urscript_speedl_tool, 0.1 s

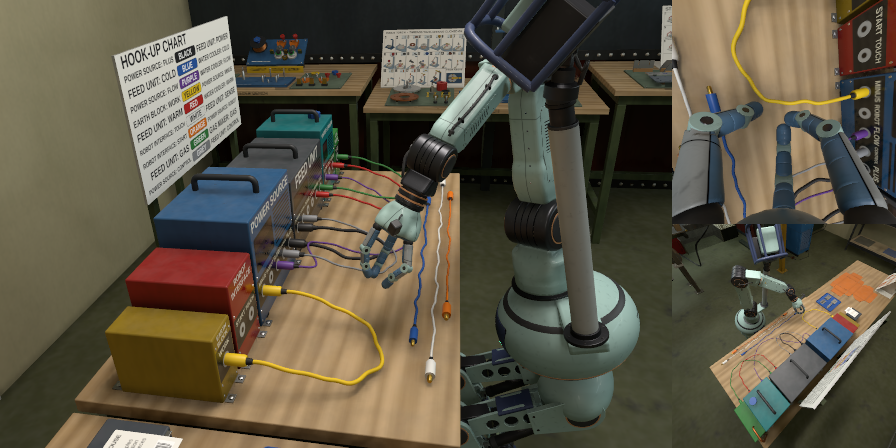R 47 589 930, -47 86 -22, -65 -16 74, 20, tips 0 -35 146, 8 4 147, -9 5 146. Base. Camera 719, -2 46 89, 100 5 0

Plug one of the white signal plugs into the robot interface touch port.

speedl(in_tool([0.032, -0.190, 0.038, 0.39, 0.13, -0.67]), a=5)
rq_move(218)
set_thumb([0.000, 0.000, 0.000])
set_index([0.000, 0.000, 0.000])
set_middle([0.000, 0.000, 0.000])
set_base([0.000, 0.000, 0.00])
